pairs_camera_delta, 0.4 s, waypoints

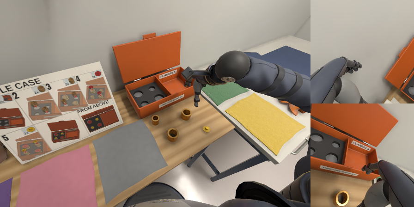R 154 -42 511, -2 64 76, -13 -76 64, 96, tips 15 -12 123, 24 105 124, 6 106 125, -10 40 66, -21 39 60. L -189 -355 279, 0 64 77, 14 76 -64, 96, tips 15 12 123, 21 -106 124, 4 -106 125, -13 -107 122, -28 -104 102. Base. Head -8 50. Camera 1384, 0 -64 -77

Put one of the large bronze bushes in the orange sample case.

R: position x=-8 y=+8 z=+2 rotation rx=+0.1 ry=+0.3 rz=-1.5 thumb thumb_x=+0 thumb_y=+0 thumb_z=+0 index index_x=+0 index_y=+0 index_z=+0 ring ring_x=+0 ring_y=+0 ring_z=-1 little little_x=+0 little_y=+0 little_z=+0 | L: position x=+0 y=+0 z=-1 | base forward=+0 left=+0 turn_left=+0.0
